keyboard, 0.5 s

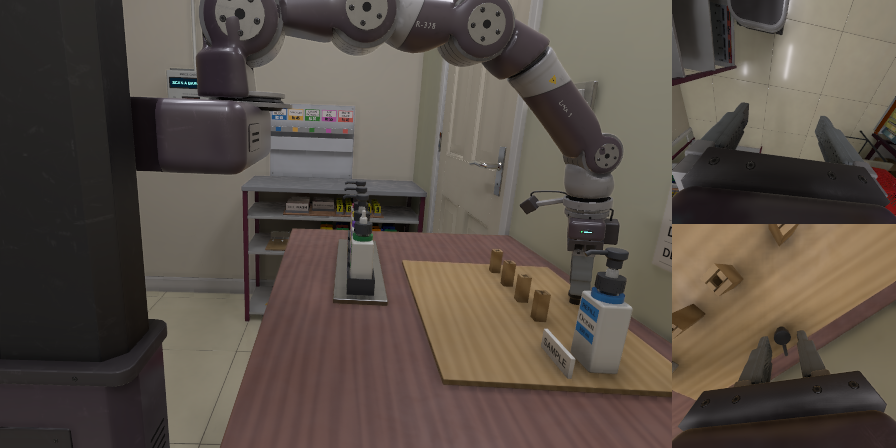R 432 263 670, 12 99 4, 46 -9 88, 37. L -567 37 990, 0 100 0, -100 0 -1, 94. Base. Camera 310, 1 25 97, 100 -4 0

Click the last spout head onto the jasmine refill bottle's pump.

R> f20
